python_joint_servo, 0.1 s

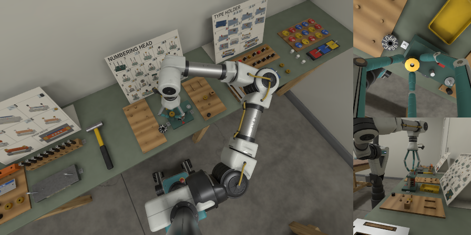R joints 119 44 -91 111 -71 97 -30, 436 -109 128, 0 0 -100, 15 -99 0, 37, tips 0 -25 199, 22 12 200, -22 13 199. Torso joints 250. Camera 144 -27 867, 34 -12 -93, -35 -94 0
arm.servo_j([2.078, 0.766, -1.589, 1.945, -1.231, 1.696, -0.519])
arm.gripper.move(0.037)
arm.move_thumb(0.000, -0.025, 0.199)
arm.move_index(0.022, 0.012, 0.200)
arm.move_middle(-0.022, 0.013, 0.199)
torso.move(0.250)

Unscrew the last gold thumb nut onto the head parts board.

arm.servo_j([2.124, 0.769, -1.651, 1.946, -1.211, 1.660, 0.101])
arm.move_thumb(0.000, -0.024, 0.199)
torso.move(0.251)
